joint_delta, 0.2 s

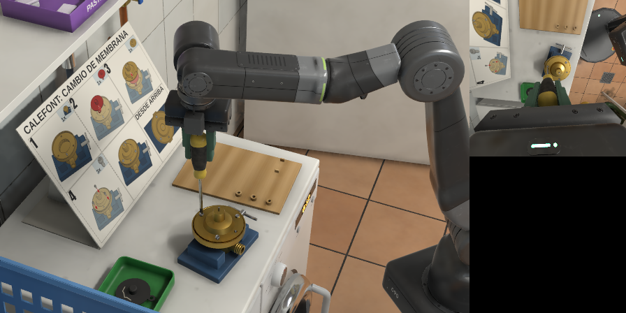R joints 21 31 53 0 96 -77, 546 -254 243, 0 0 -100, -83 56 0, 29. Torso joints 356. Camera 923 725 1152, -31 -68 -66, -91 40 1

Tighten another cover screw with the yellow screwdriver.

R500499501499497215491
